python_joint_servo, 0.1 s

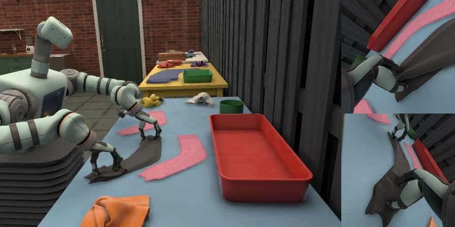R joints 8 89 12 126 107 -64 15, 462 -319 16, 0 0 -100, 77 64 0, 43, tips 13 10 104, 18 67 104, 3 66 104. L joints 96 25 -64 97 85 -124 132, 562 -50 17, 0 1 -100, -99 -10 0, 32, tips 12 -17 105, 18 -62 105, 4 -62 105. Torso joints 106. Base. Camera 729 -1076 425, -7 96 -29, 100 6 -4
right.servo_j([0.134, 1.549, 0.206, 2.194, 1.869, -1.110, 0.253])
right.gripper.move(0.043)
right.move_thumb(0.013, 0.010, 0.104)
right.move_index(0.018, 0.067, 0.104)
right.move_middle(0.003, 0.066, 0.104)
left.servo_j([1.667, 0.438, -1.120, 1.687, 1.491, -2.170, 2.304])
left.gripper.move(0.032)
left.move_thumb(0.012, -0.017, 0.105)
left.move_index(0.018, -0.062, 0.105)
left.move_middle(0.004, -0.062, 0.105)
torso.move(0.106)
base.move(0.000, 0.000, 0.000)

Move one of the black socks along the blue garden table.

right.gripper.move(0.027)
right.move_thumb(0.014, 0.025, 0.103)
right.move_index(0.018, 0.059, 0.105)
right.move_middle(0.003, 0.061, 0.104)
left.gripper.move(0.033)
